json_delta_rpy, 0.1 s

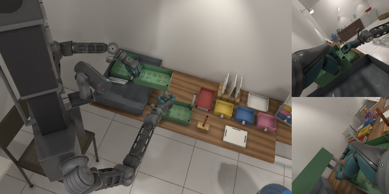R 674 188 126, 30 95 -12, 95 -30 2, 14, tips 17 26 107, 17 68 107, 6 44 74, -10 40 66. L 528 342 185, 21 -29 -94, -64 69 -35, 0, tips 15 -41 123, 20 -54 125, 3 -52 125, -13 -51 121. Base. Camera 61 -747 1500, 28 55 -79, 92 -38 6

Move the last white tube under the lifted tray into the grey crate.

{"right": {"position": {"x": 0.9, "y": 2.3, "z": -0.1}}}
